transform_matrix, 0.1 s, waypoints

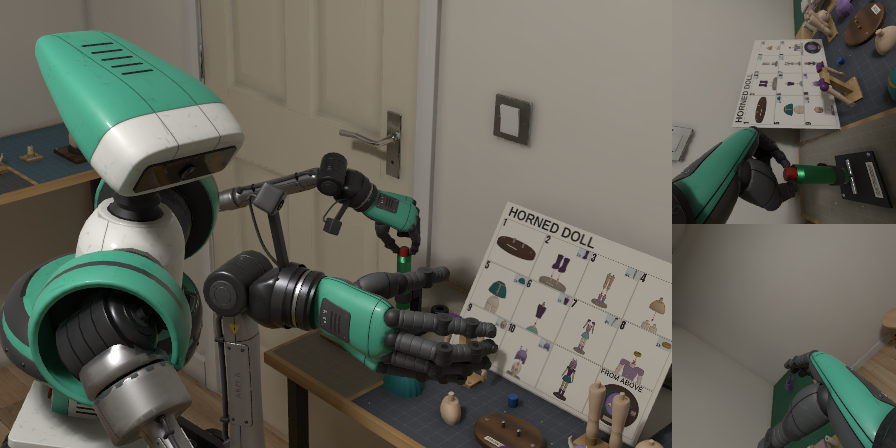R 453 -441 543, 97 24 -3, 24 -97 -5, 96, tips 15 -12 123, 21 106 124, 4 106 125, -13 107 122, -28 104 102. L 483 443 178, 24 42 -88, -94 33 -10, 10, tips 15 -28 124, 16 -60 126, 7 -45 62, -10 -42 56, -22 -42 51. Base. Camera 319 -1278 1003, 2 91 -41, 100 -2 0
right matrix: 0.040 0.240 0.970 0.453 -0.039 -0.970 0.241 -0.441 0.998 -0.048 -0.029 0.543; gripper: 0.096; thumb: 0.015 -0.012 0.123; index: 0.021 0.106 0.124; middle: 0.004 0.106 0.125; ring: -0.013 0.107 0.122; little: -0.028 0.104 0.102
left matrix: -0.245 -0.940 0.238 0.483 -0.846 0.327 0.421 0.443 -0.474 -0.098 -0.875 0.178; gripper: 0.010; thumb: 0.015 -0.028 0.124; index: 0.016 -0.060 0.126; middle: 0.007 -0.045 0.062; ring: -0.010 -0.042 0.056; little: -0.022 -0.042 0.051
base: 0.000 0.000 0.000

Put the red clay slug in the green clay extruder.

right matrix: 0.043 0.239 0.970 0.453 -0.039 -0.970 0.240 -0.441 0.998 -0.048 -0.032 0.543
left matrix: -0.233 -0.945 0.232 0.483 -0.850 0.313 0.424 0.443 -0.473 -0.098 -0.875 0.181; gripper: 0.019; thumb: 0.015 -0.020 0.124; index: 0.015 -0.070 0.126; middle: 0.007 -0.045 0.064; ring: -0.010 -0.042 0.057; little: -0.022 -0.041 0.052
base: 0.000 0.000 -0.001
